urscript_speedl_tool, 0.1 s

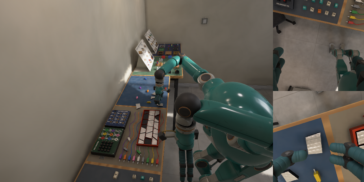R 121 748 1045, 0 100 -2, -44 -2 -90, 36, tips 0 -27 129, 12 26 131, -12 26 131. L 121 520 375, 0 100 0, 6 0 100, 126, tips 0 75 145, 12 -74 147, -12 -74 147. Base. Camera 786, -4 52 85, 100 8 0

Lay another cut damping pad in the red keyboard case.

speedl(in_tool([-0.001, -0.008, 0.016, 0.00, 0.03, -0.08]), a=5) # right
rq_move(182) # right
set_thumb([0.000, 0.000, 0.000]) # right
set_index([0.000, 0.000, 0.000]) # right
set_middle([0.000, 0.000, 0.000]) # right
speedl(in_tool([0.000, 0.000, 0.000, 0.00, 0.00, 0.00]), a=5) # left
rq_move(0) # left
set_thumb([0.000, 0.000, 0.000]) # left
set_index([0.000, 0.000, 0.000]) # left
set_middle([0.000, 0.000, 0.000]) # left
set_base([0.000, 0.000, 0.00])
